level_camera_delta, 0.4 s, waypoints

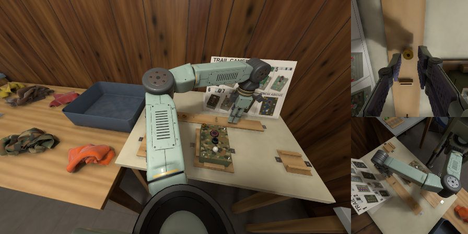R 296 433 425, 0 100 -1, -18 -1 -98, 27. Base. Camera 488, 0 71 70, 100 0 0

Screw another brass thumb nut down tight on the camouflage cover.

R499526502501500500500
